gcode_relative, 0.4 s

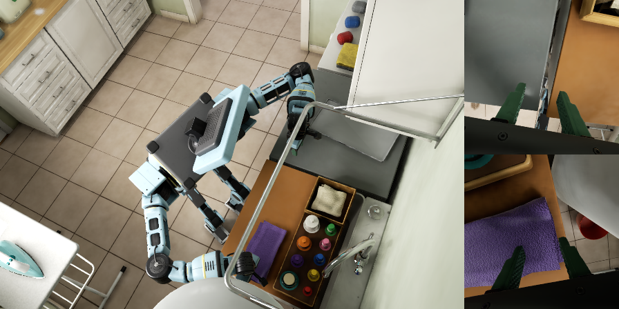R 558 -219 58, -1 4 -100, 24 -97 -4, 50. L 373 311 155, 1 -1 -100, 23 -97 1, 47. Base. Camera 879 -318 1596, -43 25 -87, 72 68 -16

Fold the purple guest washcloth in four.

T1 G91 G1 X-0.1 Y-0.3 Z-3.0 A0.4 B0.3 C2.4 S49.8
T2 G91 G1 X-6.0 Y13.9 Z0.1 A-0.1 B-0.1 C3.2 S46.6
